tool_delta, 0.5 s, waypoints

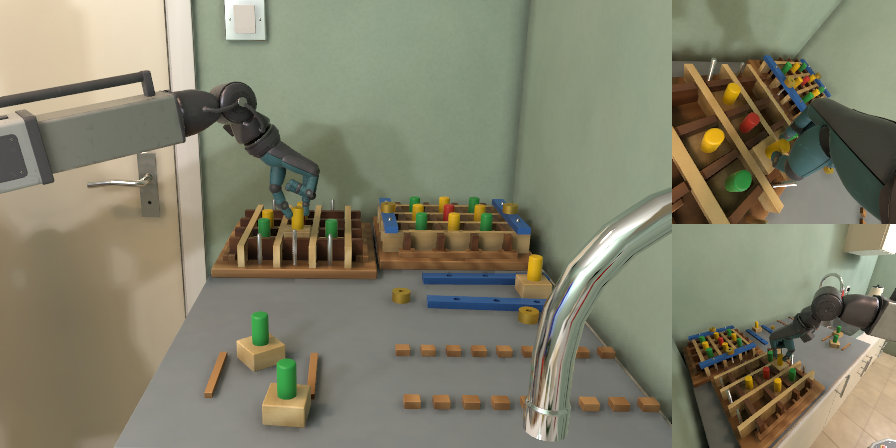R -69 312 1118, 3 100 -1, 92 -2 38, 1, tips 15 33 121, 16 64 122, 7 33 70, -8 29 65, -17 31 56. Base. Camera 1338, 0 29 96, 100 -1 0

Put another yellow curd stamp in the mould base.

R500500514500500500499t502513495i502487497m500500500r500500499l500500501 B500500500
